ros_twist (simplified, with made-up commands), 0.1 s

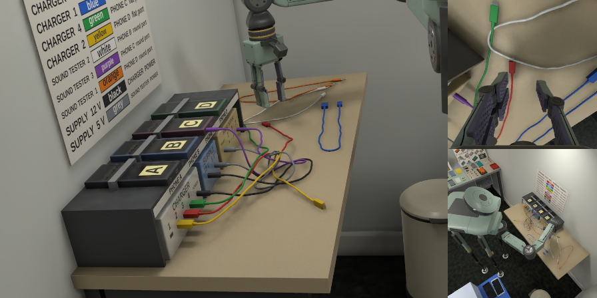R 700 128 874, -1 0 -100, -1 -100 0, 42. Base. Camera -564 892 1360, 83 -40 -38, -49 -86 -17

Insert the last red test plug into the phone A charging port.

twist: {linear: {x: -0.018, y: 0.044, z: -0.008}, angular: {x: 0.01, y: -0.03, z: -0.09}}
gripper: {position: 0.042}
cmd_vel: {linear: {x: 0.000, y: 0.000}, angular: {z: 0.00}}
